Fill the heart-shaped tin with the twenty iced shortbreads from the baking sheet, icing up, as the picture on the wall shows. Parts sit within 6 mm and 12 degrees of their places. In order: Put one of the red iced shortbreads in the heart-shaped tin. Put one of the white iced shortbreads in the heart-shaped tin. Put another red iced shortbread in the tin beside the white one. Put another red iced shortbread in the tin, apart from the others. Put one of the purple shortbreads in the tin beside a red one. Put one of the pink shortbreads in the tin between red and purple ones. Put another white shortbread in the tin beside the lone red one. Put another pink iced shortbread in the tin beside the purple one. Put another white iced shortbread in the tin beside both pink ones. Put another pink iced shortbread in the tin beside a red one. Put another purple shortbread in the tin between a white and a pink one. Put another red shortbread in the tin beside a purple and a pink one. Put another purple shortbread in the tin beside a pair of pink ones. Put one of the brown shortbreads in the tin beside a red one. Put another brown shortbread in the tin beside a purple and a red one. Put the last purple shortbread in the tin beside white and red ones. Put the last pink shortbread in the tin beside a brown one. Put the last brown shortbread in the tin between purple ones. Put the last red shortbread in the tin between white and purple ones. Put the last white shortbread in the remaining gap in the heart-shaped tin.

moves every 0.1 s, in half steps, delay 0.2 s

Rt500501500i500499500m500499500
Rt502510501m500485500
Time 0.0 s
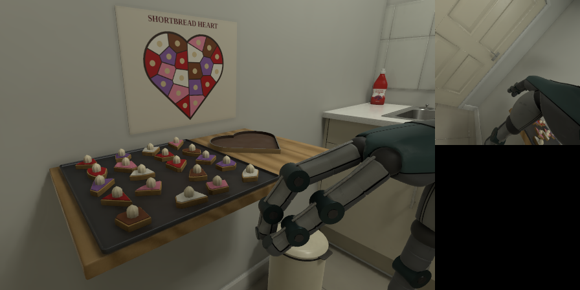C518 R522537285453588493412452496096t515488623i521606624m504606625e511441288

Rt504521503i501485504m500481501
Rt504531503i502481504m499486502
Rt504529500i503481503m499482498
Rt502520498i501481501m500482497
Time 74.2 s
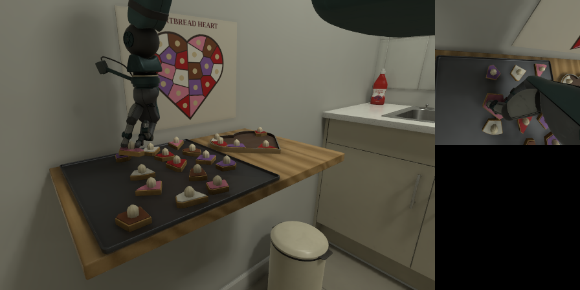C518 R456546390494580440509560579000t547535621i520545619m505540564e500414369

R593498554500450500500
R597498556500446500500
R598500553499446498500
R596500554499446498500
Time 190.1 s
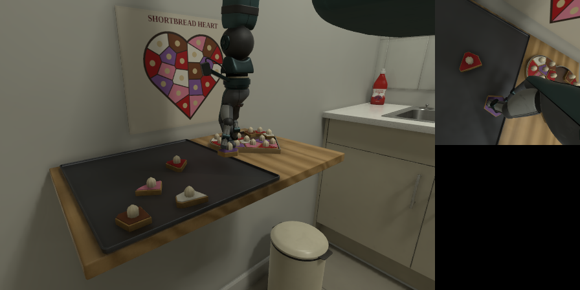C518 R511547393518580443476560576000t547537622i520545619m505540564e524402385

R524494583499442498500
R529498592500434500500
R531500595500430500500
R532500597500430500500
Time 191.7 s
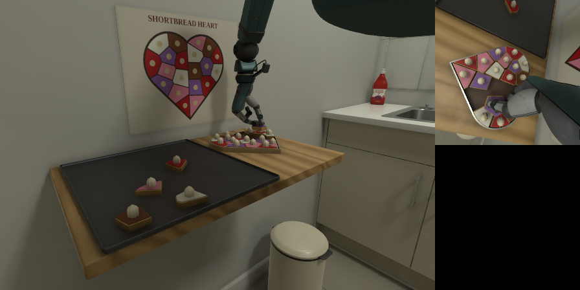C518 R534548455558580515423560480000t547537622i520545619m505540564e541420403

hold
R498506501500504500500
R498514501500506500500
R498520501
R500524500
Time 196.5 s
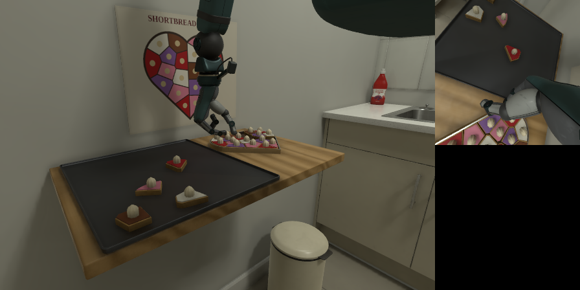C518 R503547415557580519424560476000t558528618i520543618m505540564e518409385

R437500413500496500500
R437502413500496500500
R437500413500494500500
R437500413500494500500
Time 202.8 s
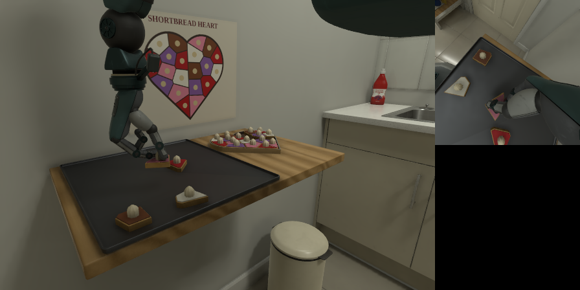C518 R469545371554580526428560466000t548536622i520543618m505540564e496407355

R550500593500496500500
R550498593500496500500
R550498593500496500500
R552500592500496500500
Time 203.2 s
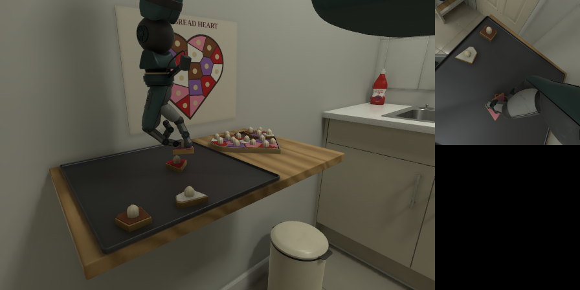C518 R480545391554580527429560464000t548536622i520543618m505540564e503407368

R552500592500496500500
R550500593500496500500
R550498593500496500500
R550500593500496500500
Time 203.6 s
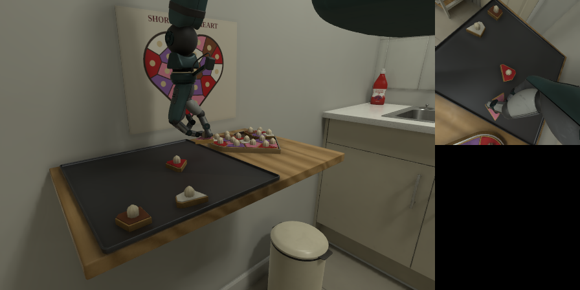C518 R491545411553580529430560462000t548536622i520543618m505540564e512408380

R550500593500496500500
R550500593500496500500
R549500591500496500500
R550498593501496502500
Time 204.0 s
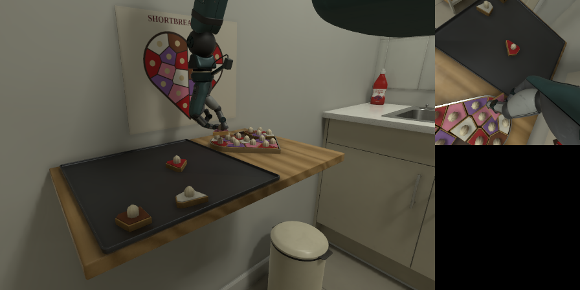C518 R501545431552580530431560460000t547536622i520543618m505540564e521413390

R549500591501496502500
R543502581
R536506568500498500500
R525510549
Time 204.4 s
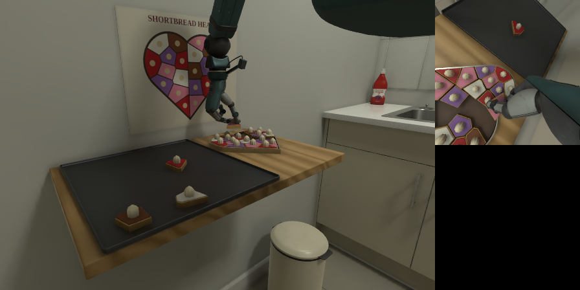C518 R512545451551580532432560458000t547536622i520543618m505540564e529419398

R515514529501498502500
R508510514
hold
hold
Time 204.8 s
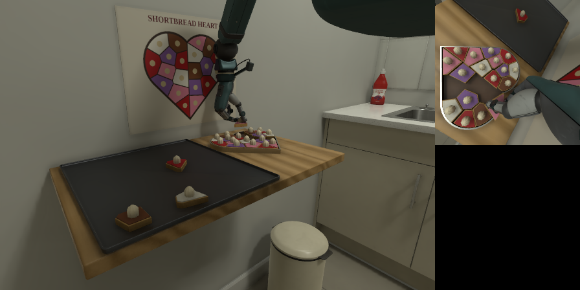C518 R518547462551580532433560457000t547536622i520543618m505540564e534427402

hold
R499508498500504500500
R498516497500510500500
R499522498
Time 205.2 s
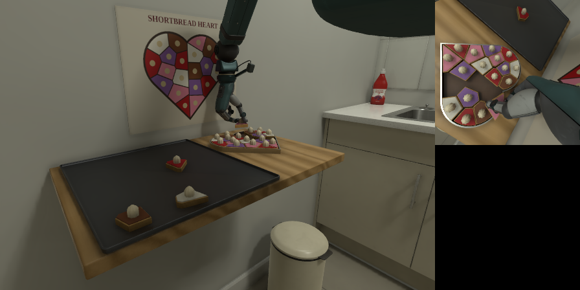C518 R518547463551580532433560457000t547536622i520543618m505540564e534427402

R500526500
R500524500
R500522500
R500516503
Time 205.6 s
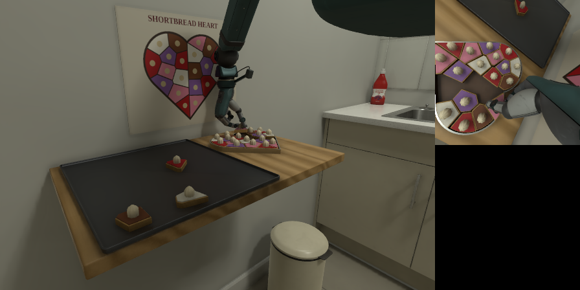C518 R518553462552580530431560460000t547536622i520543618m505540564e533431403

R499514506
R498508504
R498506501
R500502500
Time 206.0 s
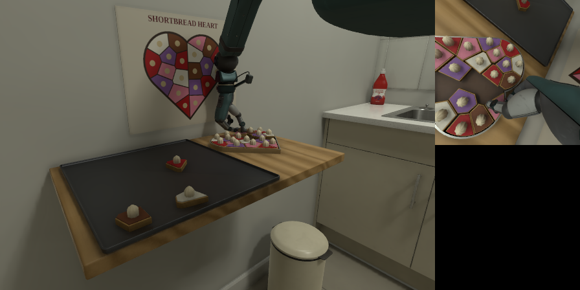C518 R518556463552580530431560460000t547536622i520543618m505540564e533435403

hold
hold
hold
Rt503499499
Ri500501500
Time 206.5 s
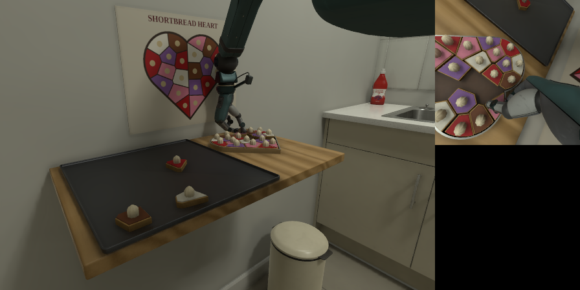C518 R518556463552580530431560460000t547535622i520543618m505540564e533435403

Rt503499498
Rt503499499
Rt503498499i500499500
Rt503497499i500499499
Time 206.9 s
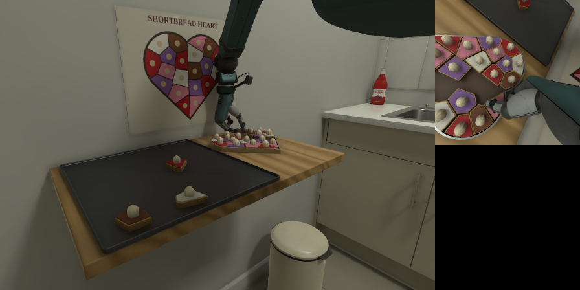C518 R518556463552580530431560460000t551534620i520544618m505540564e533435403

Rt502498499
Rt500499500
Rt500498500i500500501
hold
Rt501498500
hold
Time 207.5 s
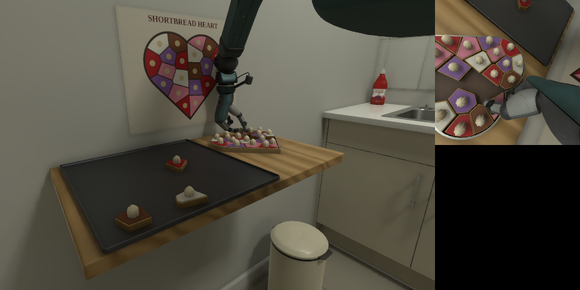C518 R518556463552580530431560460000t554531619i520543618m505540564e533435403

Rt504497499
R498498501
R498494501
R498488501
R498480501
R500470500
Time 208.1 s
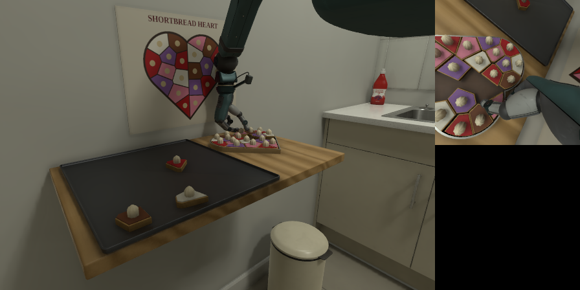C518 R518556463552580530431560460000t558528618i520543618m505540564e533435403

R499466498
R496474488
R489482476
R479488453
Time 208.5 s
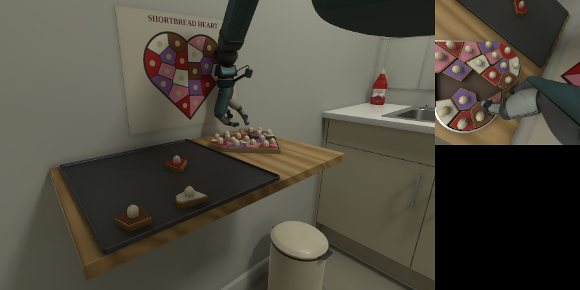C518 R518550463552580530431560460000t558527618i520543618m505540564e533430403

R473492433
R465494416
R460498407
R456500402
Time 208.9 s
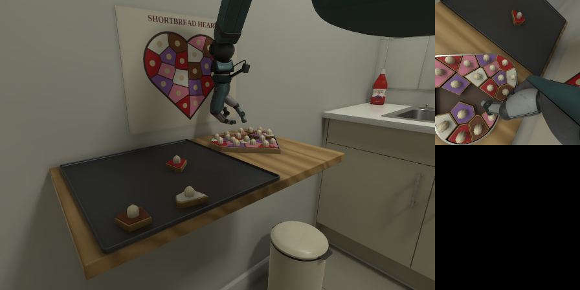C518 R514547454552580531431560460000t558527618i520543618m505540564e530423399

R456500402
R458500401
R458500401
R456500402
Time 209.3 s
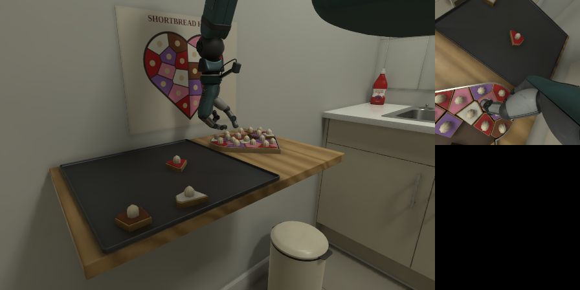C518 R504547433552580531431560460000t558527618i520543618m505540564e522414391

R459500402
R459500402
R458500401
R456500402
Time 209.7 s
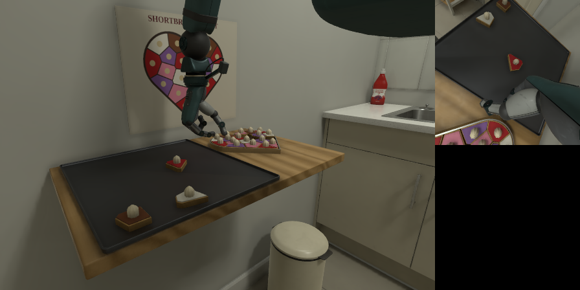C518 R495547412552580531431560460000t558527618i520543618m505540564e513409382

R458500404500502500500
R458500404
R458500401
R458500401
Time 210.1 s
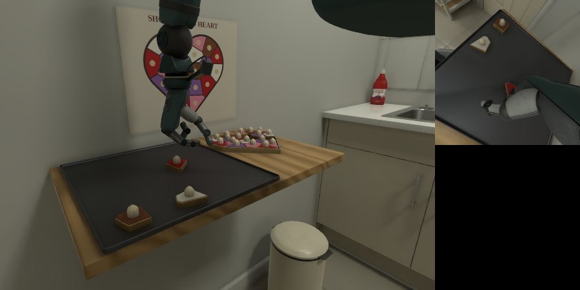C518 R486547391552580530431560460000t558527618i520543618m505540564e505406370

R458500404
R458500404
R458500404
R458502401
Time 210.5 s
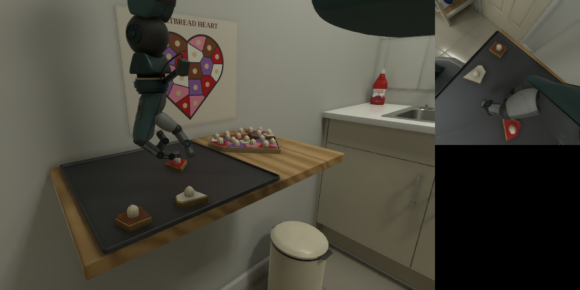C518 R477547370552580530431560460000t558527618i520543618m505540564e497405356

R459502405
R463502414
R470506429
R479514450
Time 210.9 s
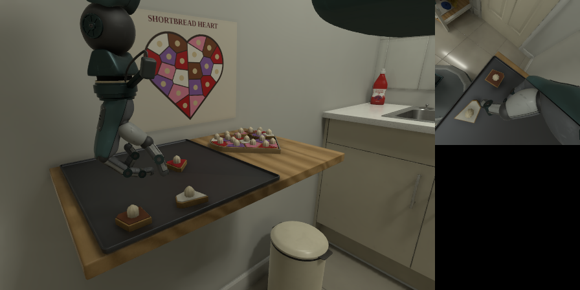C518 R468547349552580530431560460000t558527618i520543618m505540564e492406341

R487520470
R493512485
R499504496
hold
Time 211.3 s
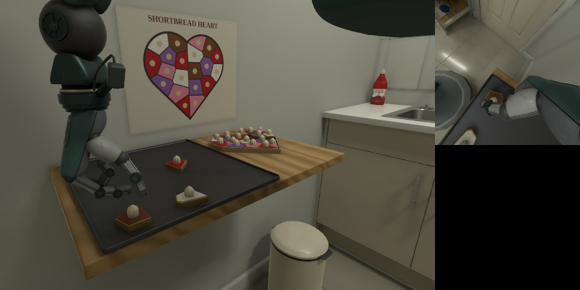C518 R463550337552580530431560460000t558527618i520543618m505540564e489410333

hold
hold
Rt501485499
Rt499500500
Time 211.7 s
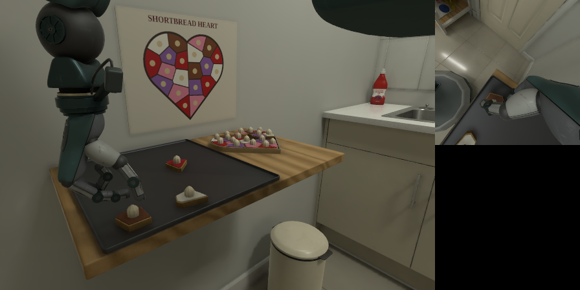C518 R462550336552580530431560460000t558527618i520543618m505540564e489410332

Rt497513501
hold
hold
Rt499503500
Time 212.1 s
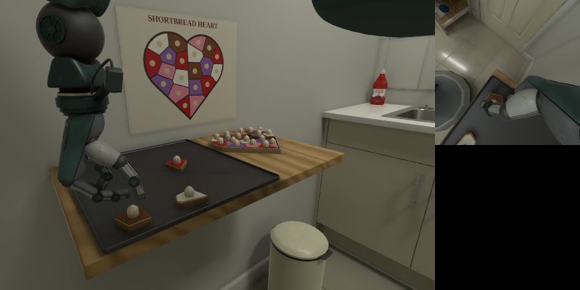C518 R462550336552580530430560460000t557530619i520543618m505540564e489410332

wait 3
R500508500t500498500i500501500
R501516502
R501522502
R501524502i500500499
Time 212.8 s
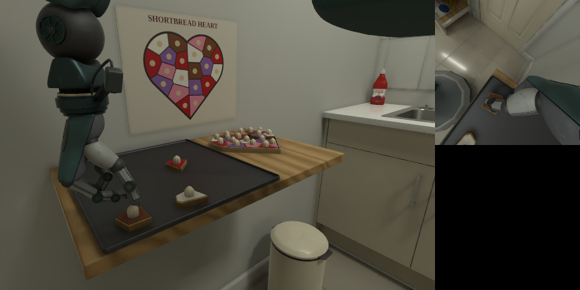C518 R463551336552580530430560460000t555536619i520543618m505540564e488411332

R500520500t500501500
R500514500
Ri500499500
Rt501500500
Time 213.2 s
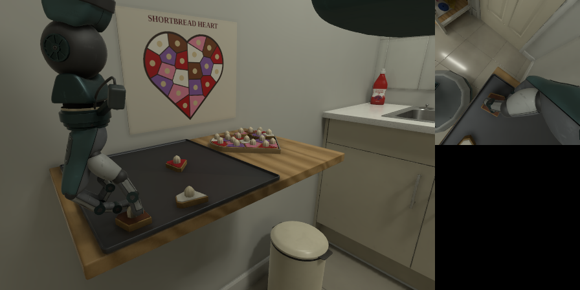C518 R463556337552580530431560460000t555534619i520543617m505540564e487415333

Rt500499500i500499500
Rt500499500i500500501
Rt496499501i500501501
R500500500t496498502
Rt496500501
